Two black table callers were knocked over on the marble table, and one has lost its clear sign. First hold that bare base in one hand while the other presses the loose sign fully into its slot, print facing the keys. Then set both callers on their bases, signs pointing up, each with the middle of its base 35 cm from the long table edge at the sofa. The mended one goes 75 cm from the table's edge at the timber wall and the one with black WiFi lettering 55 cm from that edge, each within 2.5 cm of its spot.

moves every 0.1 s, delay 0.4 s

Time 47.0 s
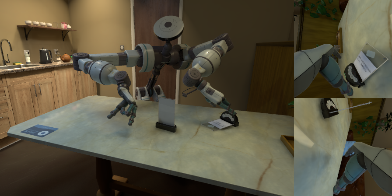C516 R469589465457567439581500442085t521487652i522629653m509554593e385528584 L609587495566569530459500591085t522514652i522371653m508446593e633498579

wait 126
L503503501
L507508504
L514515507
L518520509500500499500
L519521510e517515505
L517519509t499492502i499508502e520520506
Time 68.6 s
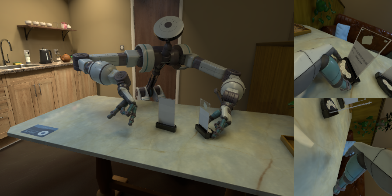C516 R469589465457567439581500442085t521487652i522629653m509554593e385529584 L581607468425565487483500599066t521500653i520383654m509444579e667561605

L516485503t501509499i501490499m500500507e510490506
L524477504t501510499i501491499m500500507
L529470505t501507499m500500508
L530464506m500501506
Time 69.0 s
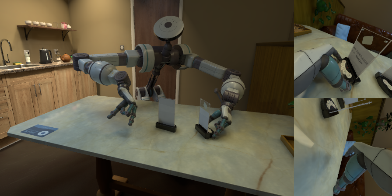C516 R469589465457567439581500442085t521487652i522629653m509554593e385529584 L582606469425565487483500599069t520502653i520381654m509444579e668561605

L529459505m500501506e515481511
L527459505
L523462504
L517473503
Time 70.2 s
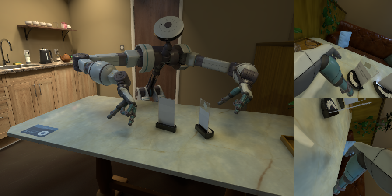C516 R469589465457567439581500442085t521487652i522629653m509554593e384530584 L605576473426565487483500599085t522514652i521372653m509446593e680548614

hold
hold
hold
hold
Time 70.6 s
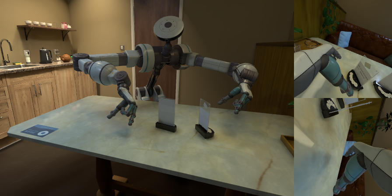C516 R469589465457567439581500442085t521487652i522629653m509554593e385529584 L605576472425565487483500599085t522514652i521372653m509446593e680548614

hold
hold
hold
hold
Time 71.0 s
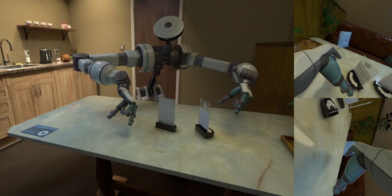C516 R469589465457567439581500442085t521487652i522629653m509554593e385529584 L605576473425565487483500599085t522514652i521372653m509446593e680548614

hold
hold
hold
hold
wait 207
done
